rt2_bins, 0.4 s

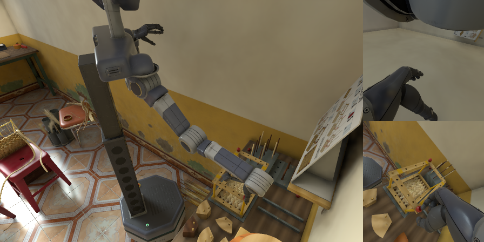R 356 -608 195, -7 -10 -99, 63 77 -12, 10, tips 15 26 124, 16 59 122, 6 44 74, -10 40 66, -21 39 60. L 278 321 600, 90 -2 -45, -35 58 -73, 96, tips 15 12 123, 21 -106 124, 4 -106 125, -13 -107 122, -28 -104 102. Base. Camera -33 -979 980, 25 75 -62, 94 -35 -5

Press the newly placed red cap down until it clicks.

0 128 128 127 128 128 128 201 128 128 128 127 136 130 128 128 128 128 128 128 128 128 128 128 128 128 128 128 128 0 128 128 128 128 128 128 128 128 128 128 128 128 128 128 128 128 128 128
